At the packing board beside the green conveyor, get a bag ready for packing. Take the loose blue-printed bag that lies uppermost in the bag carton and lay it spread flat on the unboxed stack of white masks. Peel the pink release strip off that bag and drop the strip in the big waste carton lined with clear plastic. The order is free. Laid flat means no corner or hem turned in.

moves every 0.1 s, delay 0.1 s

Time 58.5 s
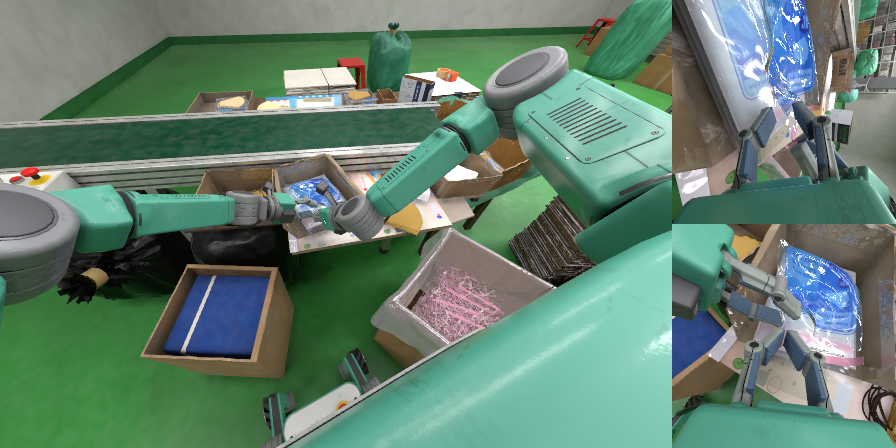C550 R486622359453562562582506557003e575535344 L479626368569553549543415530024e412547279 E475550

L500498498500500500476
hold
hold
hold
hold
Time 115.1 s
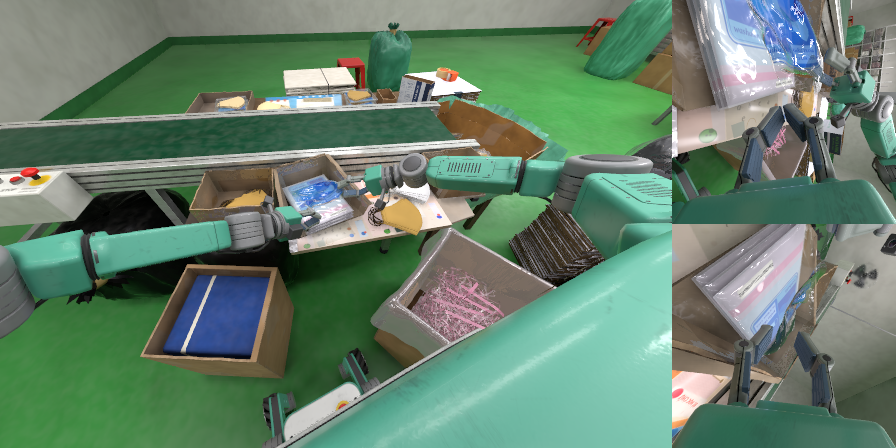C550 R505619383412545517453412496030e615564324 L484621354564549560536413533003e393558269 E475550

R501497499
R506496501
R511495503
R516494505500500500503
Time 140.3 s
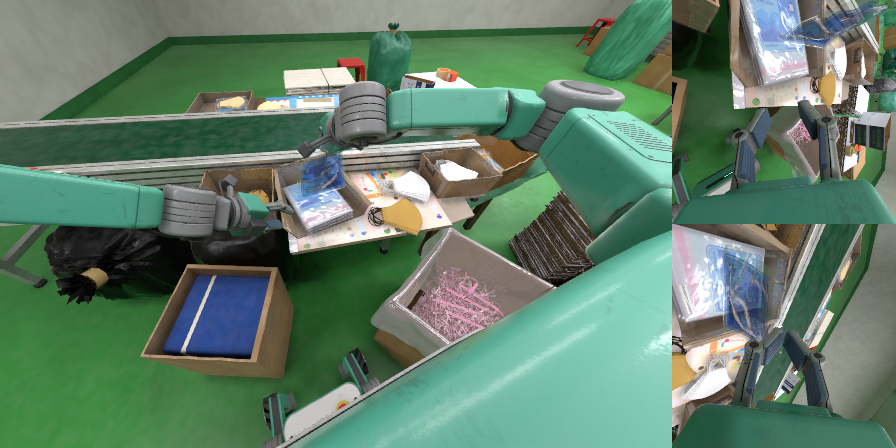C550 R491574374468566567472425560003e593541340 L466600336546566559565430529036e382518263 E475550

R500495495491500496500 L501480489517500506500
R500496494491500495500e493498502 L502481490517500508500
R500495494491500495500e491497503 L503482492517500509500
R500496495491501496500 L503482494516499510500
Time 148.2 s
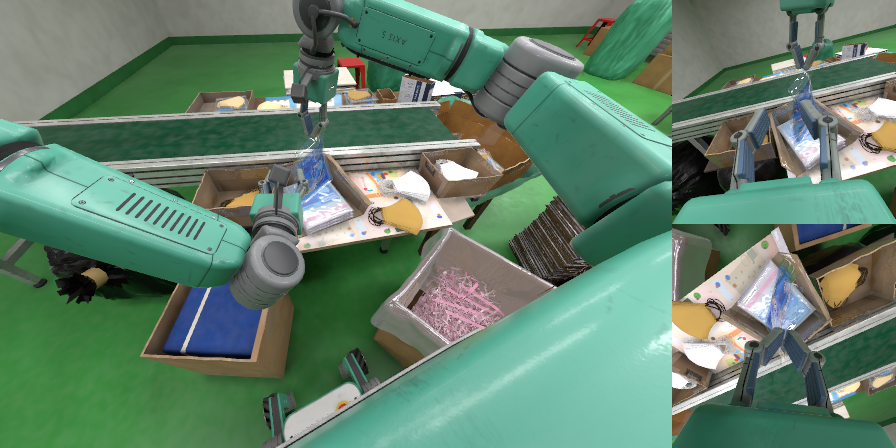C550 R485565372485599508414483549003e572531344 L475568334495509599600500505039e410512276 E475550

hold
hold
hold
hold
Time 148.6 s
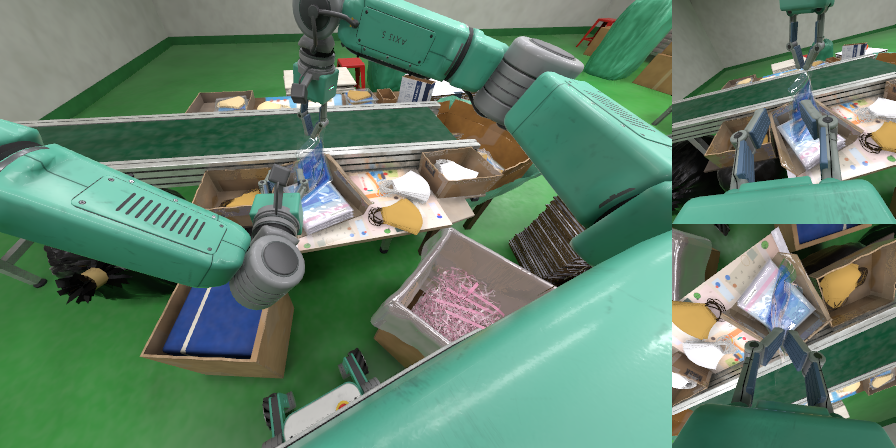C550 R485565372485599508414483549003e572531344 L475568334495509599600500505039e410512276 E475550

hold
hold
hold
hold
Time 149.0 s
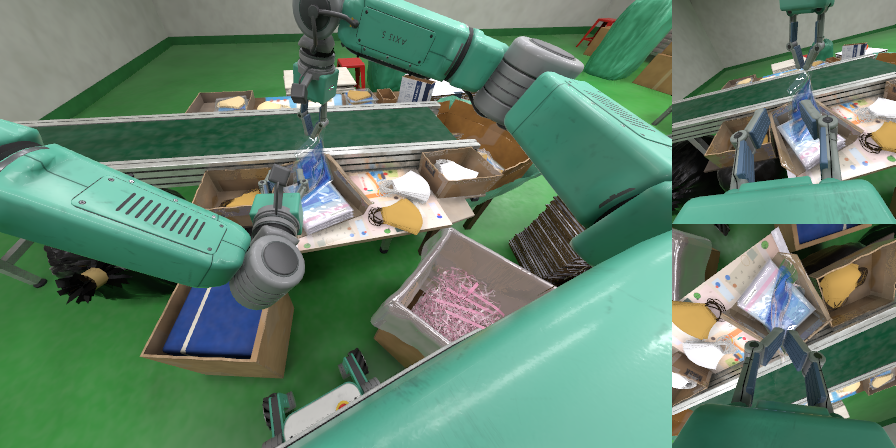C550 R485565372485599508414483549003e572531344 L475568334495509599600500505039e410512276 E475550

hold
hold
hold
hold
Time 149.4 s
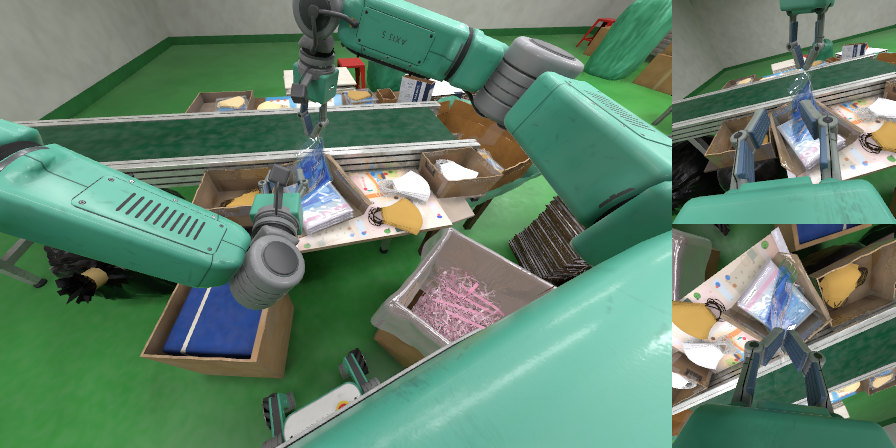C550 R485565372485599508414483549003e572531344 L475568334495509599600500505039e410512276 E475550

hold
hold
hold
hold
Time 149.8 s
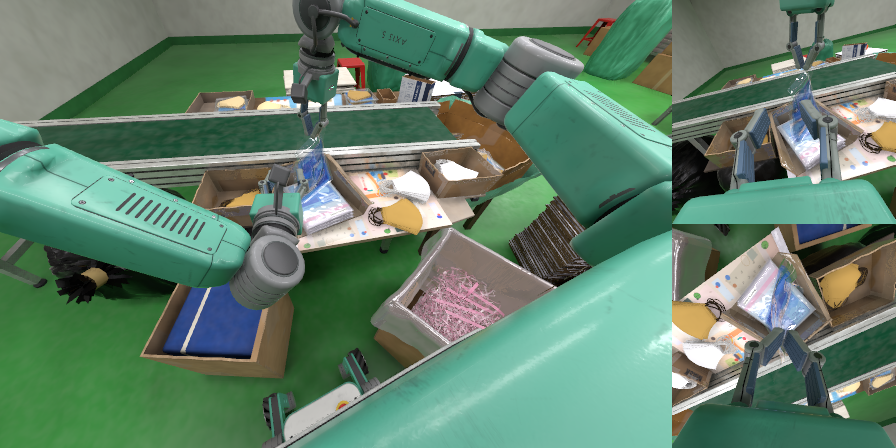C550 R485565372485599508414483549003e572531344 L475568334495509599600500505039e410512276 E475550

hold
hold
hold
hold
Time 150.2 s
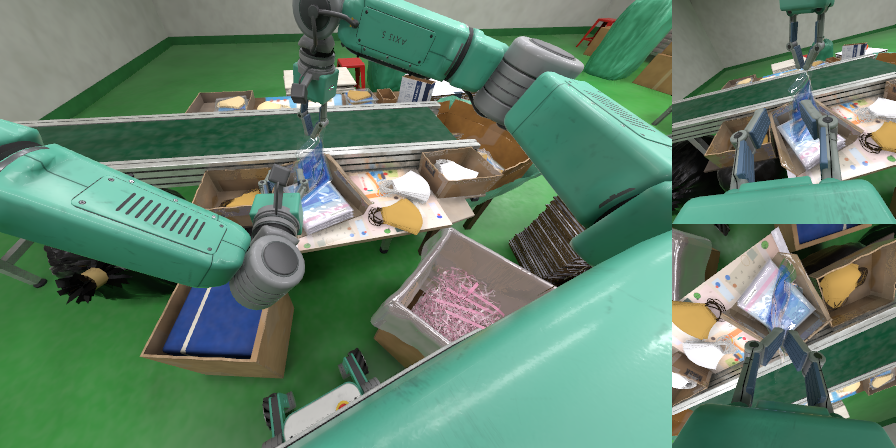C550 R485565372485599508414483549003e572531344 L475568334495509599600500505039e410512276 E475550

hold
hold
hold
hold
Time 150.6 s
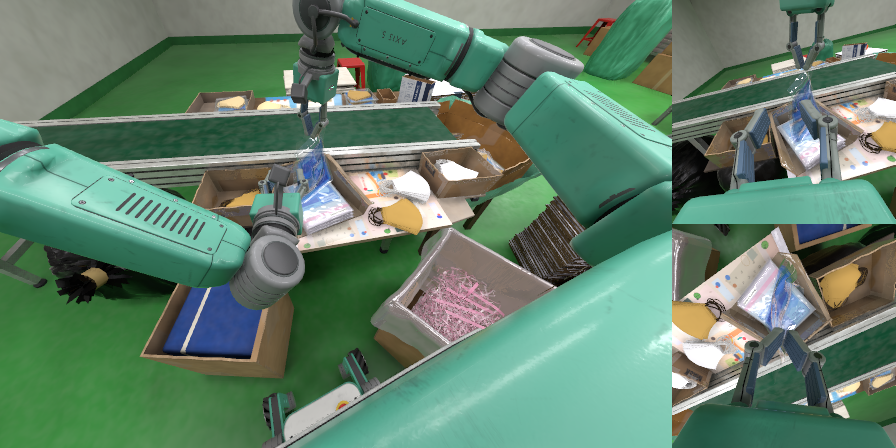C550 R485565372485599508414483549003e572531344 L475568334495509599600500505039e410512276 E475550

hold
hold
hold
hold
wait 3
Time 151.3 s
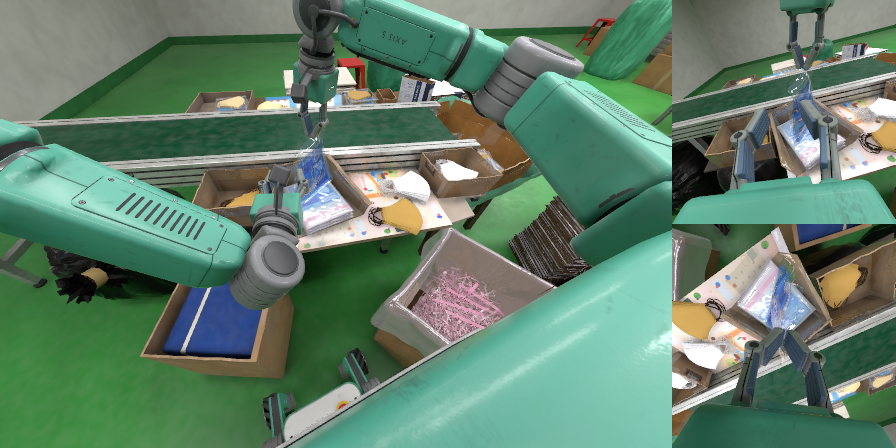C550 R485565372485599508414483549003e572531344 L475568334495509599600500505039e410512276 E475550

hold
hold
hold
hold
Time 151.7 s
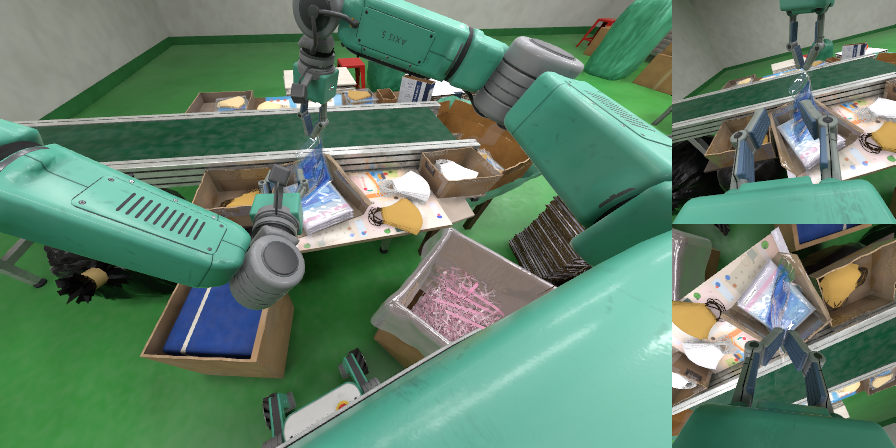C550 R485565372485599508414483549003e572531344 L475568334495509599600500505039e410512276 E475550

hold
hold
hold
hold
hold
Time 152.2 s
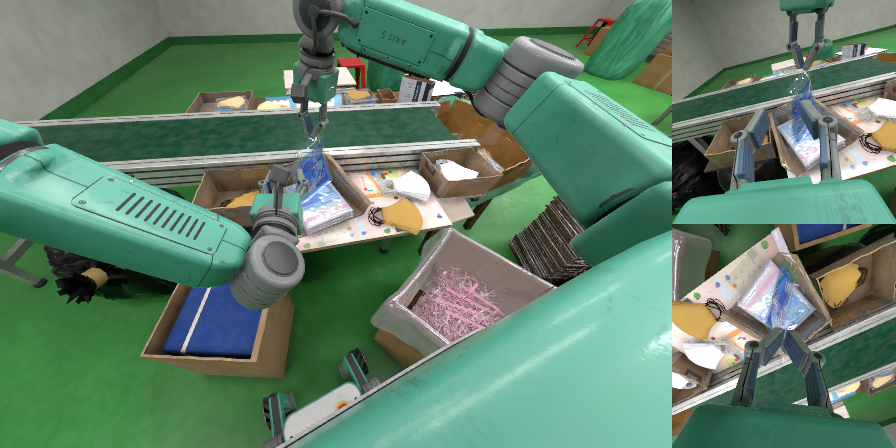C550 R485565372485599508414483549003e572531344 L475568334495509599600500505039e410512276 E475550

hold
hold
hold
hold
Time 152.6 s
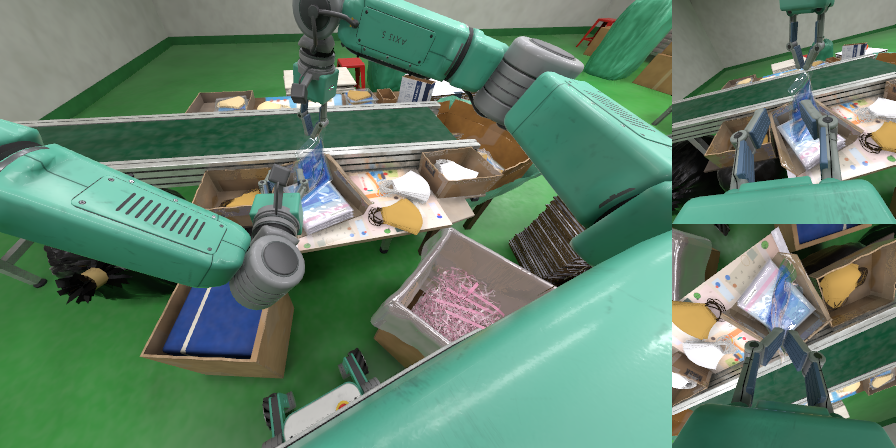C550 R485565372485599508414483549003e572531344 L475568334495509599600500505039e410512276 E475550

hold
hold
hold
hold
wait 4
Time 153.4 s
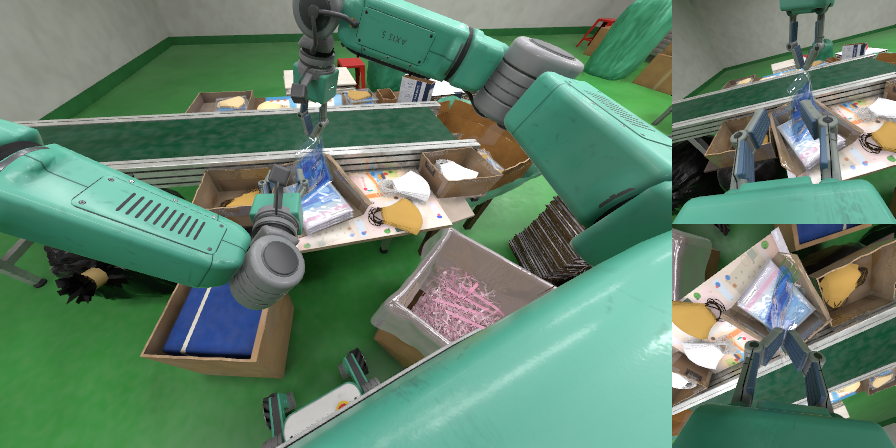C550 R485565372485599508414483549003e572531344 L475568334495509599600500505039e410512276 E475550

hold
hold
hold
hold
